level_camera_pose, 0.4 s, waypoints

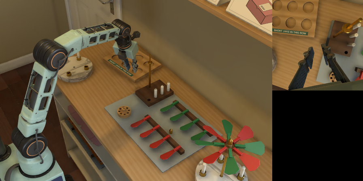R -39 1004 1293, 14 95 29, 90 1 -44, 28. Base. Camera 2019, -1 67 75, 100 2 0
R490751573514595529590501456028 B500500500

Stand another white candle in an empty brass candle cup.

R520762555513596526590500456028
